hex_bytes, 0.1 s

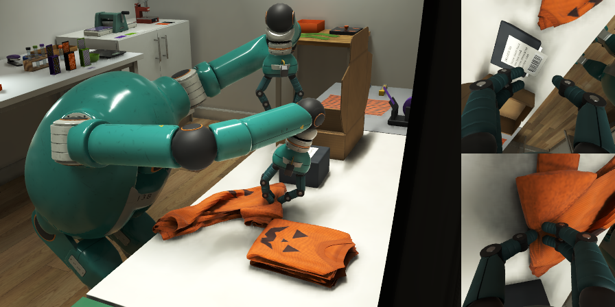R 95 604 1177, -31 95 5, -94 -31 15, 6, tips 0 -10 139, 12 13 143, -12 13 143. L 117 428 1365, 0 100 0, -100 0 -1, 43, tips 0 31 145, 12 -29 147, -12 -29 146. Base. Camera 1408, -1 38 93, 100 3 0

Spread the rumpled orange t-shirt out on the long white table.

800800800800800800FFF8007ED81C80080A80F80080980E800800800800800800A7E800800800800800800800800800800800800
